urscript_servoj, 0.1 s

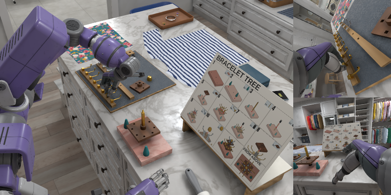R joints 19 64 9 120 -77 34 -172, 474 -220 1041, 20 74 -64, 91 11 41, 96, tips 15 -12 123, 21 106 124, 4 106 125, -13 107 122. L joints 134 56 -125 99 99 -112 145, 378 359 950, -38 -17 -91, 42 -91 0, 0, tips 15 -35 124, 16 -57 125, 6 -44 71, -10 -40 63. Torso joints 428. Base. Camera 388 -826 1904, 11 76 -64, 99 -15 0
servoj([0.3277, 1.1255, 0.1592, 2.0967, -1.3464, 0.6000, -3.0094]) # right
rq_move(0) # right
set_thumb([0.015, -0.012, 0.123]) # right
set_index([0.021, 0.106, 0.124]) # right
set_middle([0.004, 0.106, 0.125]) # right
set_ring([-0.013, 0.107, 0.122]) # right
servoj([2.3386, 0.9777, -2.1851, 1.7299, 1.7256, -1.9580, 2.5280]) # left
rq_move(254) # left
set_thumb([0.015, -0.035, 0.124]) # left
set_index([0.016, -0.057, 0.125]) # left
set_middle([0.006, -0.044, 0.071]) # left
set_ring([-0.010, -0.040, 0.063]) # left
set_torso([0.428])
set_base([0.000, 0.000, 0.0000])

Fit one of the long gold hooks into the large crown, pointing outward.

servoj([0.3271, 1.1243, 0.1617, 2.0946, -1.3430, 0.6023, -3.0131]) # right
servoj([2.4165, 0.9417, -2.1868, 1.7683, 1.7554, -2.0032, 2.5023]) # left
rq_move(255) # left
set_thumb([0.016, -0.046, 0.121]) # left
set_index([0.018, -0.047, 0.122]) # left
set_middle([0.006, -0.044, 0.069]) # left
set_ring([-0.010, -0.040, 0.061]) # left
